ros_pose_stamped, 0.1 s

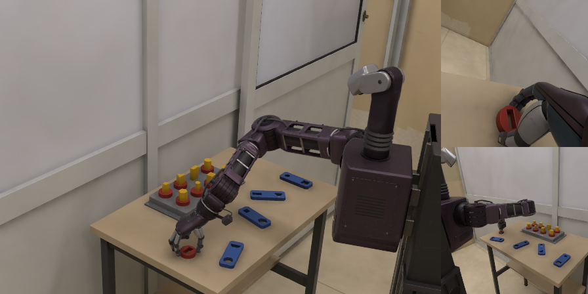R 501 6 14, 0 0 -100, 89 45 0, 42, tips 13 11 105, 20 65 106, 5 66 105, -8 34 55, -18 33 50. Base. Camera 111 1399 1051, 20 -87 -44, -97 -24 5
pose: {position: {x: 0.5010, y: 0.0059, z: 0.0143}, orientation: {x: 0.523, y: 0.852, z: -0.001, w: 0.000}}
gripper: {position: 0.0418}
thumb: {thumb_x: 0.0125, thumb_y: 0.0108, thumb_z: 0.1046}
index: {index_x: 0.0196, index_y: 0.0648, index_z: 0.1057}
middle: {middle_x: 0.0053, middle_y: 0.0657, middle_z: 0.1049}
ring: {ring_x: -0.0080, ring_y: 0.0341, ring_z: 0.0555}
little: {little_x: -0.0181, little_y: 0.0332, little_z: 0.0499}
base: {forward: 0.0000, left: 0.0000, turn_left: 0.000}

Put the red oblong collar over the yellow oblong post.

pose: {position: {x: 0.5028, y: -0.0005, z: 0.0318}, orientation: {x: 0.523, y: 0.852, z: -0.001, w: 0.000}}
gripper: {position: 0.0245}
thumb: {thumb_x: 0.0135, thumb_y: 0.0248, thumb_z: 0.1026}
index: {index_x: 0.0196, index_y: 0.0608, index_z: 0.1047}
middle: {middle_x: 0.0053, middle_y: 0.0587, middle_z: 0.1040}
ring: {ring_x: -0.0080, ring_y: 0.0341, ring_z: 0.0525}
little: {little_x: -0.0181, little_y: 0.0332, little_z: 0.0479}
